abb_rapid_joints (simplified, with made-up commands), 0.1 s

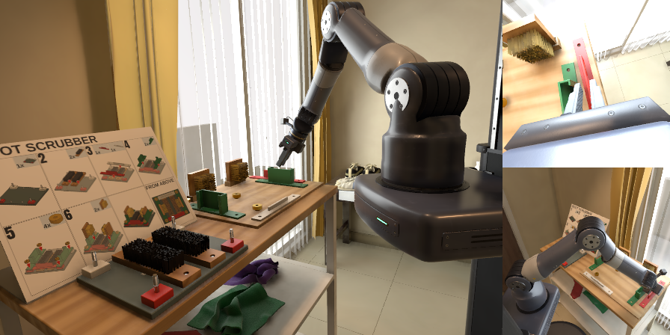R joints 80 61 70 -132 -31 -81, 253 -602 81, 45 -33 -83, -59 -80 0, 17. Torso joints 536. Base. Camera 417 587 314, -4 -98 -20, -100 5 -6
MoveAbsJ [79.9,61.3,70.5,-132.4,-31.2,-81.4], v10, fine, tool0;
g_MoveTo 16.5;
Set_torso [536.1];
Set_base [0.0,0.0,0.0];

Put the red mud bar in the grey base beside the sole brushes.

MoveAbsJ [79.0,64.3,67.8,-132.5,-30.3,-80.8], v150, fine, tool0;
Set_base [0.0,0.1,0.0];
